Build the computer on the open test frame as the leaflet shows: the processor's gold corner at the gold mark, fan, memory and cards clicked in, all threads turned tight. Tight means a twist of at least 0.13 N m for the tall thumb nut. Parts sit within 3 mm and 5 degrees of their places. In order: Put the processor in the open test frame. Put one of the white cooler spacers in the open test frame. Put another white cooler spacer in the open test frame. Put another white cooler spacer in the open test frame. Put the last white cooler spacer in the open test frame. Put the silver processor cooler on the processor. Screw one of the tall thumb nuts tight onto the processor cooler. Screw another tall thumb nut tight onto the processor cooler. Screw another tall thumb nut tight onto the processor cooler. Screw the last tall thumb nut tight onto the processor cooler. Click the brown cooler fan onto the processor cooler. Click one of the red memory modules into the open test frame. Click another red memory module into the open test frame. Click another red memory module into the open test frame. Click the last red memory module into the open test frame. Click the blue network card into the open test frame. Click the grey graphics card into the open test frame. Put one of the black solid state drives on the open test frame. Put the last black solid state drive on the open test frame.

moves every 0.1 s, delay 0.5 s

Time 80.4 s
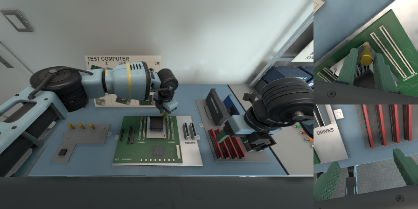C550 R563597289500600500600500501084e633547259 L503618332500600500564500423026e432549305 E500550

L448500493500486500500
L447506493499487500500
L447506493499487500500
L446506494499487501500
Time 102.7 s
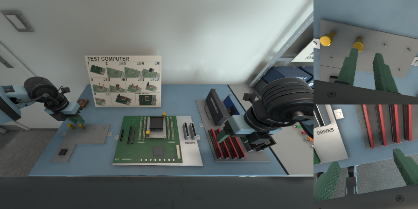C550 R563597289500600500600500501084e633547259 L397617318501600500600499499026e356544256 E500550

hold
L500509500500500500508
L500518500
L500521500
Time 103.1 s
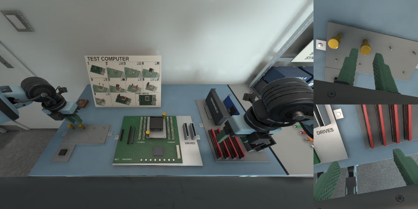C550 R563597289500600500600500501084e633547259 L393617319500600500600500501026e355544255 E500550

L500517500
L500510500
hold
hold
hold
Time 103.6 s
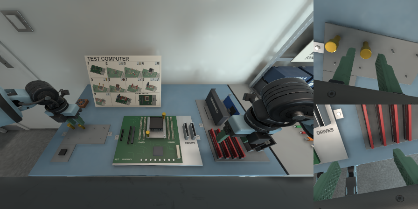C550 R563597289500600500600500501084e633547259 L393622319500600500600500501034e355545255 E500550

L500500500500500500466
hold
hold
hold
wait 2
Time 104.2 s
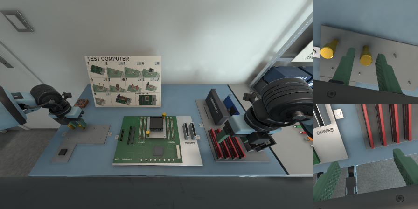C550 R563597289500600500600500501084e633547259 L393626319500600500600500501034e356546256 E500550

L500489500500499500500
L502477500500497500500
L508469501500492500500
L516468502500486500500e502488505
L530471504500484500500
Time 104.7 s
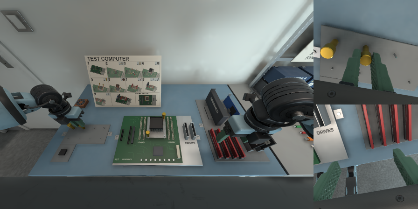C550 R563597289500600500600500501084e633547259 L393626319500600500600500501018e356546256 E500550

L541477505499484500500
L548484506499486500500
L550491507500487500500
L551495507500488500500
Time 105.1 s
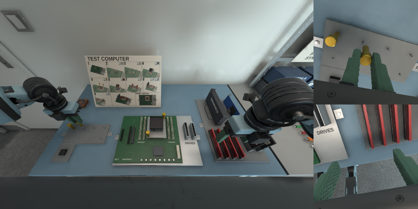C550 R563597289500600500600500501084e633547259 L396616319500600500600500509018e355545255 E500550

L551496507500487499500e526494533
L551496507500486499500e530493533
L551496507500486500500e532496532
L551497506500486500500e535498531
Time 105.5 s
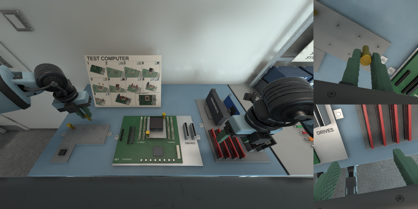C550 R563596289500600500600500501084e633546259 L411607321500600500596500529018e360540264 E500550

L551497506500487500500e537497529
L551496507500487500500e538496526
L551496507500486500500e540498524
L551497507500487499500e543498522
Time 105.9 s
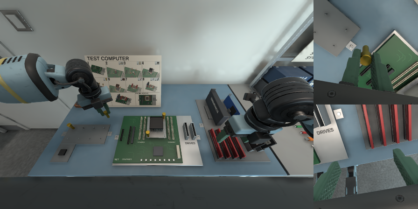C550 R563596289500600500600500501084e633546259 L433605324500600500588500548018e372538279 E500550

L551499507500487499500
L546505507501486500500
L539514505501486500500
L524519503500489500500
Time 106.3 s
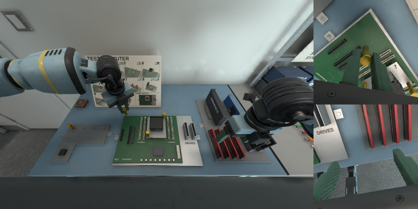C550 R563596289500600500600500501084e633547259 L458604328499600500575501566018e388537292 E500550

L509518502500493499500
L501512501
hold
hold
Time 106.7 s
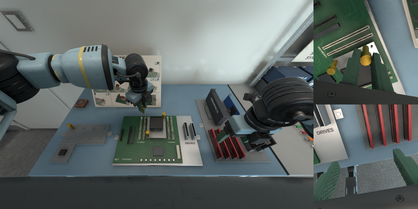C550 R563596289500600500600500501084e633547259 L479605331500600500559500580018e407537301 E500550

hold
L500504500
L500508500
L500509500
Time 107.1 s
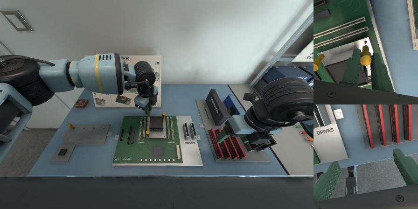C550 R563596289500600500600500501084e633547259 L483611332500600500552500585018e413541303 E500550

L500508500
L500508500
L500508500
L500507501
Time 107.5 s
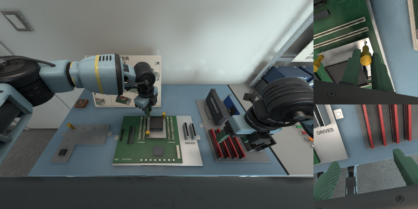C550 R563596289500600500600500501084e633547259 L483612332500600500552500585018e413541303 E500550

L500506501500503500500
L500504500501523500500
L500502501501540500500
L500502501500531500500
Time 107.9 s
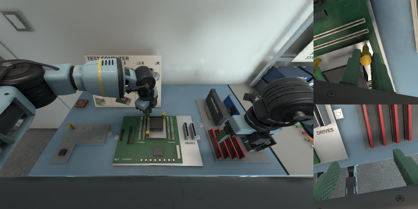C550 R563596289500600500600500501084e633547259 L483616332501600500552500585018e413543303 E500550

L500502501500512500500
hold
hold
L501502495500500500510
